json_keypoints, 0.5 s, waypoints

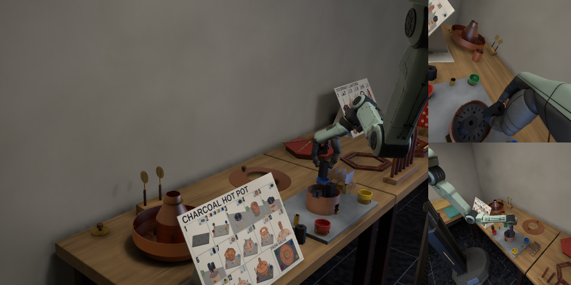R 602 -173 194, 0 1 -100, 66 75 1, 17, tips 20 29 149, 21 77 150, 8 54 76, -14 52 67. Base. Camera -686 999 872, 83 -45 -34, -47 -88 2
{"arm": {"points": [602.2, -174.0, 314.0, 589.4, -186.8, 193.9, 614.0, -158.6, 194.1], "thumb": [20.2, 28.8, 148.7], "index": [20.5, 76.9, 150.2], "middle": [8.0, 53.8, 76.1], "ring": [-13.6, 52.0, 67.1]}, "base": [0.0, 0.0, 0.000]}

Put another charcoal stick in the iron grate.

{"arm": {"points": [602.0, -188.1, 293.6, 594.4, -196.5, 173.6, 609.0, -179.4, 173.6], "thumb": [21.4, 39.8, 146.6], "index": [21.5, 66.8, 147.4], "middle": [8.0, 53.8, 76.0], "ring": [-13.6, 52.0, 67.0]}, "base": [-0.1, 0.0, 0.000]}
